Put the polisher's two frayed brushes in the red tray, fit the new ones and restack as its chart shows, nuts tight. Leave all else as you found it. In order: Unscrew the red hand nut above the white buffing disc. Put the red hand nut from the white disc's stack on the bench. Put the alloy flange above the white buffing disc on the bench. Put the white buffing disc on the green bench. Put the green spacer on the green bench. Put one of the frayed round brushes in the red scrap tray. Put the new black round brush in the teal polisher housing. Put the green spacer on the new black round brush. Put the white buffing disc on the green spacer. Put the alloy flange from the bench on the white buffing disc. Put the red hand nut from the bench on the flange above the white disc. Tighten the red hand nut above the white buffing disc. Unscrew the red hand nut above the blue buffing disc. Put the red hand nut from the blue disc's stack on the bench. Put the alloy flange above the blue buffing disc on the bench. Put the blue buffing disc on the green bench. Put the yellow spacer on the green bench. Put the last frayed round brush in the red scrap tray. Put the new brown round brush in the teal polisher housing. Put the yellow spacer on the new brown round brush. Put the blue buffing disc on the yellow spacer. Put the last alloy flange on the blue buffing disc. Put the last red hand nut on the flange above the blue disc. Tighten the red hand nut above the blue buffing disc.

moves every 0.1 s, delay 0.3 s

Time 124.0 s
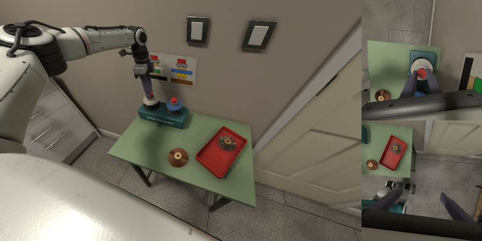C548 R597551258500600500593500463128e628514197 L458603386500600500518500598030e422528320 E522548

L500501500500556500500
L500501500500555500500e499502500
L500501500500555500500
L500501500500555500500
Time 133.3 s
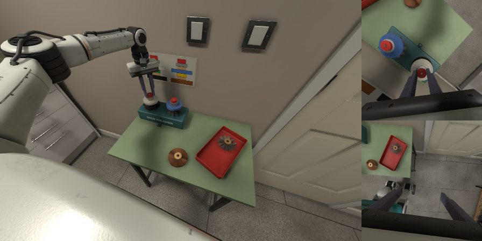C548 R597551259500600500593500463128e628514197 L458604386500600500413500451030e420533321 E522548

L501500500500496500500
L501500500500477500500
L500500500500456500500e501496500
L500500500500447500500
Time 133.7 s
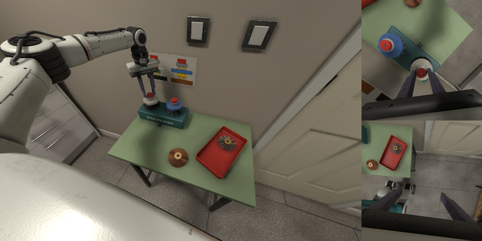C548 R597551258500600500593500463128e628514197 L458604386500600500413500451040e420533321 E522548

L500499500500445500500
L500500499500445500500e501498501
L500500500500445500500
L501500500500445500500
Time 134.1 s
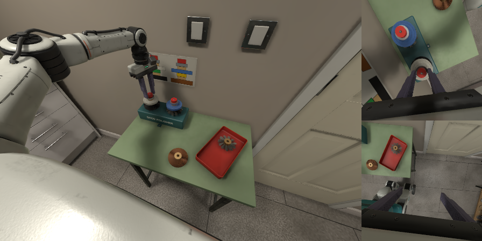C548 R597551258500600500593500463128e628514197 L458604386500600500450500413040e420532321 E522548

L500500500500444500500e501498500
L500500500500444500500
L500500500500445499500e500497500
L500500500500445499500
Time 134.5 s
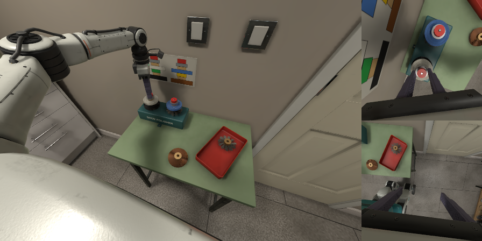C548 R597551259500600500593500463128e628514197 L458604386500600500530500405040e420532321 E522548

L499500500500445500500
L500500500499445500500e502496499
L500500500500444500500
L500499500500444500500
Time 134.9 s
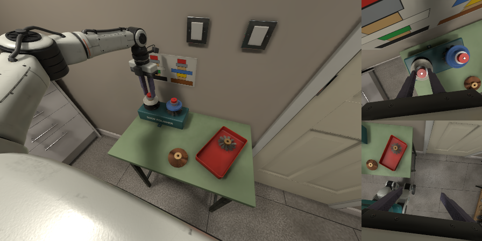C548 R597551258500600500593500463128e628514197 L458604386500600500591500458040e420531320 E522548

L500500500500445500500e501496499
L500500500500445500500
L500500500500445500500
L500501500500444499500
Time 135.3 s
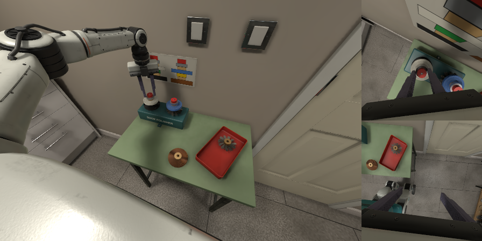C548 R597551259500600500593500463128e628514197 L458604386500600500592500539040e421530320 E522548

L500501500500444500500e501496499
L500500500500445500500
L501499500500449500500
L500499500500468500500
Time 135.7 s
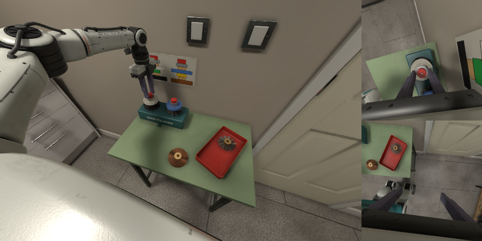C548 R597551258500600500593500463128e628514197 L458604386500600500533500594040e421529320 E522548

L500500500500488500500
hold
L500500500500500500460
hold
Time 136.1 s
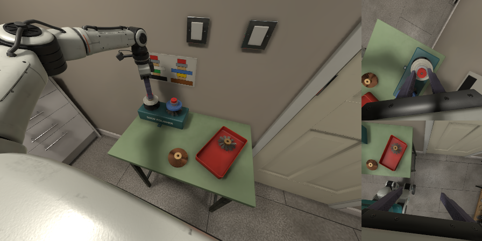C548 R597551258500600500593500463128e628514197 L458604386500600500466500594040e422528320 E522548

hold
hold
L500500500500504500500
L500500500500523500500
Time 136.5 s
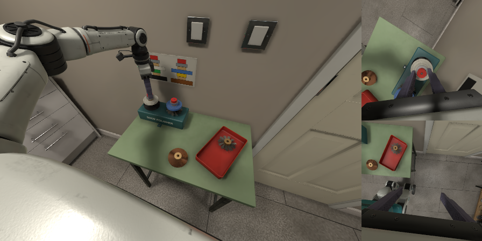C548 R597551258500600500593500463128e628514197 L458604386500600500464500593033e422528320 E522548

L500500500500544500500e500500500
L500500500500554500500
L500500500500555500500
L500500500500555500500e499502500
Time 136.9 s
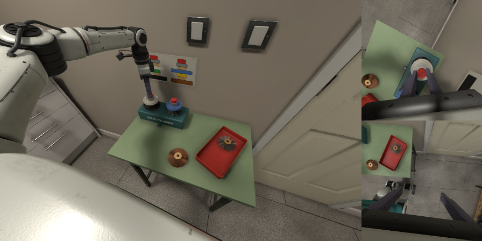C548 R597551258500600500593500463128e628514197 L458604386500600500478500597030e422528320 E522548

L500500500500556500500
L500500500500556500500
L500500500500555500500e499502500
L500500500500555500500
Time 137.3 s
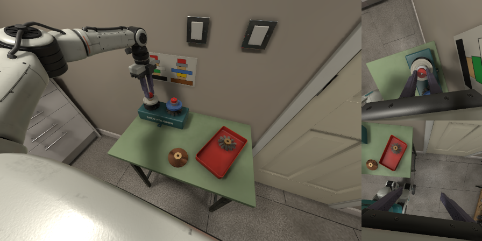C548 R597551258500600500593500463128e628514197 L458604386500600500555500583030e421529320 E522548

L500500500500555500500
L500500500500555500500e500502501
L500500500500556500500
L500500500500556500500e500500500
